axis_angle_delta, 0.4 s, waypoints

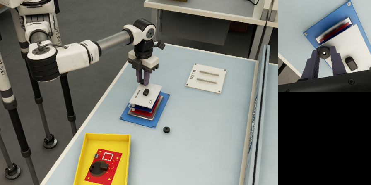R 648 124 84, 0 0 -100, 100 -8 0, 23. Base. Camera 1214 -689 837, -45 63 -63, 81 59 1

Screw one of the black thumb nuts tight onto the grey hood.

position: 0.1 0.4 0.0; rotation: 0.01 -0.01 -1.00 50.7; gripper: 0.0
base: 0.0 0.0 0.0
